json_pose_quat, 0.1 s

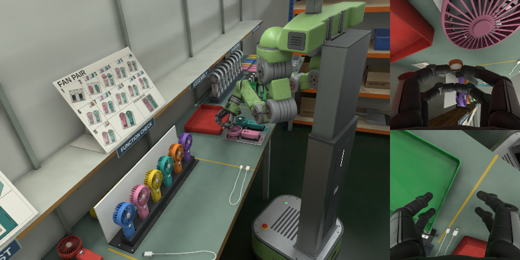R 470 -322 80, 0 1 -100, -75 67 0, 84, tips 18 -50 147, 18 50 147, -18 50 147, -18 -50 147. L 420 159 90, 10 70 -71, -99 13 -1, 18, tips 18 17 131, 18 -16 130, -18 -6 128, -18 6 128. Base. Camera -503 1180 913, 64 -57 -51, -71 -70 -10
{"right": {"position": [0.470, -0.322, 0.080], "rotation": [0.003, -0.408, 0.913, 0.003], "gripper": 0.084, "thumb": [0.018, -0.050, 0.147], "index": [0.018, 0.050, 0.147], "middle": [-0.018, 0.050, 0.147], "ring": [-0.018, -0.050, 0.147]}, "left": {"position": [0.420, 0.159, 0.090], "rotation": [0.290, -0.610, 0.694, 0.247], "gripper": 0.018, "thumb": [0.018, 0.017, 0.131], "index": [0.018, -0.016, 0.130], "middle": [-0.018, -0.006, 0.128], "ring": [-0.018, 0.006, 0.128]}, "base": [0.000, 0.000, 0.000]}

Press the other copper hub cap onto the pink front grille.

{"right": {"thumb": [0.019, -0.050, 0.147], "middle": [-0.018, 0.051, 0.147]}, "left": {"position": [0.397, 0.116, 0.089], "rotation": [0.253, -0.621, 0.708, 0.222], "gripper": 0.003, "thumb": [0.018, 0.011, 0.127], "index": [0.018, -0.008, 0.127], "middle": [-0.018, -0.004, 0.126], "ring": [-0.018, 0.004, 0.126]}}
